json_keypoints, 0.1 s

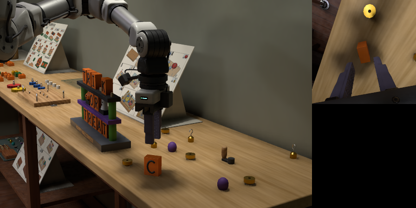R 568 -180 98, 0 0 -100, 79 62 0, 35. Base. Camera 16 -1101 434, 51 83 -23, 86 -52 0
{"arm": {"points": [567.7, -180.0, 217.8, 546.4, -197.1, 97.8, 589.7, -163.4, 97.8]}, "base": [0.0, 0.0, 0.000]}

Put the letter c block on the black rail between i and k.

{"arm": {"points": [567.8, -180.0, 205.3, 546.5, -197.3, 85.3, 589.5, -163.2, 85.3]}, "base": [0.1, 0.2, 0.000]}
